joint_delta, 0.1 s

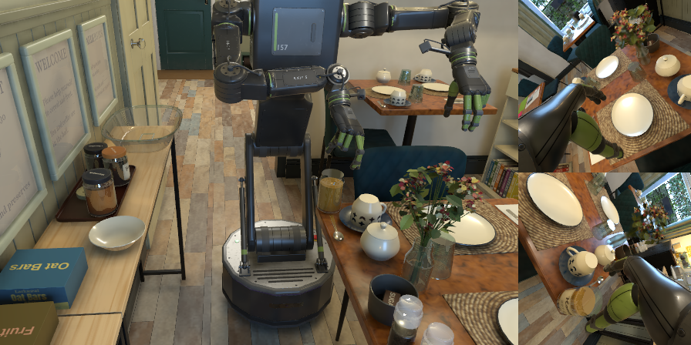R joints 64 4 -88 99 25 -92 62, 434 87 910, 11 -24 -96, 90 43 0, 96, tips 15 -9 124, 23 102 125, 6 102 125, -10 41 66, -21 39 60. L joints 118 81 -121 115 -111 55 -138, 469 373 1030, 1 -1 -100, -100 0 -1, 90, tips 15 6 124, 24 -99 125, 7 -100 126, -10 -40 66, -22 -39 59. Torso joints 470. Camera 1405 -245 1365, -89 9 -45, 9 100 2

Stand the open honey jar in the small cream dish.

R491506493497490511502499t500501500i500499500m500500500r500500499l500500500 L500500500500500500500501t500500500i500500500m500500500r500500499l500500500
